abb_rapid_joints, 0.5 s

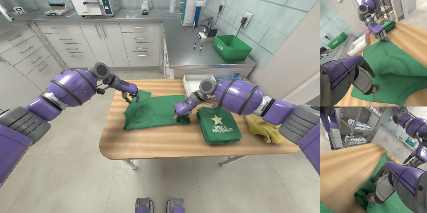R joints 83 42 -78 84 105 -64 -75, 466 -112 818, 0 2 -100, -25 97 2, 21, tips 15 21 124, 16 71 125, 7 44 68, -10 41 60. L joints 79 38 -57 74 91 -68 -57, 558 152 862, 0 0 -100, -21 98 0, 12, tips 15 -27 124, 15 -66 126, 6 -43 74, -10 -40 66. Torso joints 442. Base. Head 0 52. Camera 157 0 1319, 62 0 -78, 0 -100 0
T_ROB_R: MoveAbsJ [83.3,41.8,-78.0,83.6,105.3,-63.7,-75.5], vmax, fine, tool0;
T_ROB_R: g_MoveTo 21.0;
T_ROB_R: Set_thumb [14.8,21.5,123.7];
T_ROB_R: Set_index [15.6,71.3,124.8];
T_ROB_R: Set_middle [6.7,43.6,67.7];
T_ROB_R: Set_ring [-9.9,41.2,60.2];
T_ROB_L: MoveAbsJ [79.0,38.3,-56.6,73.9,91.3,-68.0,-56.5], vmax, fine, tool0;
T_ROB_L: g_MoveTo 12.3;
T_ROB_L: Set_thumb [15.0,-27.4,124.4];
T_ROB_L: Set_index [15.3,-66.1,125.5];
T_ROB_L: Set_middle [6.4,-43.4,74.3];
T_ROB_L: Set_ring [-9.9,-40.1,66.2];
Set_torso [442.1];
Set_base [0.0,0.0,0.0];
Set_head [-0.1,51.7];

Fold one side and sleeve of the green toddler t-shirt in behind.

T_ROB_R: MoveAbsJ [83.3,41.8,-77.9,83.6,105.4,-63.8,-75.5], vmax, fine, tool0;
T_ROB_R: g_MoveTo 32.3;
T_ROB_R: Set_thumb [14.7,15.4,124.2];
T_ROB_R: Set_index [14.6,78.4,125.6];
T_ROB_R: Set_middle [6.7,43.5,74.5];
T_ROB_R: Set_ring [-9.8,40.3,66.2];
T_ROB_L: MoveAbsJ [77.0,39.6,-56.5,76.0,93.0,-69.9,-61.4], vmax, fine, tool0;
T_ROB_L: g_MoveTo 5.7;
T_ROB_L: Set_thumb [15.1,-30.5,124.4];
T_ROB_L: Set_index [15.4,-62.2,125.6];
T_ROB_L: Set_middle [6.1,-43.5,73.9];
T_ROB_L: Set_ring [-9.9,-41.1,66.2];
Set_base [0.0,0.1,0.0];
